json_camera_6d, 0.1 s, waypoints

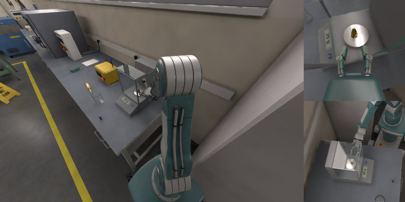R -72 -62 784, -47 -9 88, 82 -42 39, 35. Camera 664, 0 -69 -72
{"arm": {"position": [-0.072, -0.062, 0.784], "rotation": [-0.334, -0.902, -0.275, 0.816, -0.422, 0.395], "gripper": 0.035}}

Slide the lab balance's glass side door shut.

{"arm": {"position": [-0.029, -0.048, 0.746], "rotation": [-0.331, -0.901, -0.280, 0.810, -0.424, 0.406], "gripper": 0.039}}
